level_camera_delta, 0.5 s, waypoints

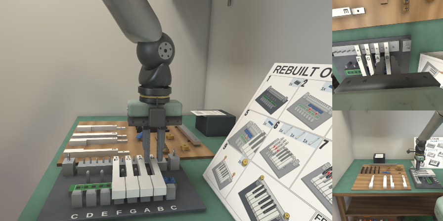R -20 205 493, 0 100 0, 98 0 20, 17. Base. Camera 262, 1 21 98, 100 -4 0

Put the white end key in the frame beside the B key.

R451474580500552501521
